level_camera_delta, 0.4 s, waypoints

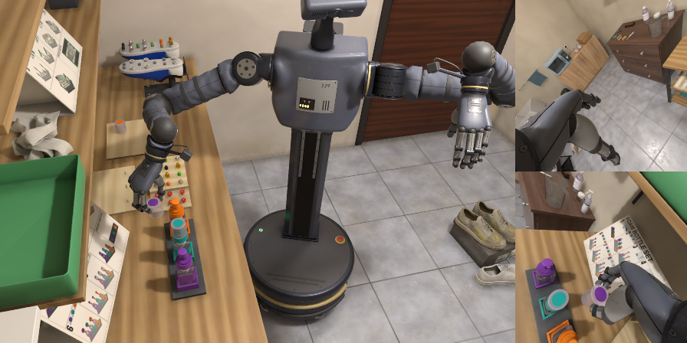R -291 944 889, 5 100 3, -63 6 -78, 34, tips 15 21 124, 24 70 125, 6 71 125, -10 43 56, -22 42 51. L 498 712 867, 0 100 0, 15 0 99, 96, tips 15 12 123, 21 -106 124, 4 -106 125, -13 -107 122, -28 -104 102. Base. Camera 1184, 1 68 74, 100 -1 0

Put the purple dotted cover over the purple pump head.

R571518397496514508485t501520495i499490498m499491498r500500500l501499501 L501501499500500500500 B500500500
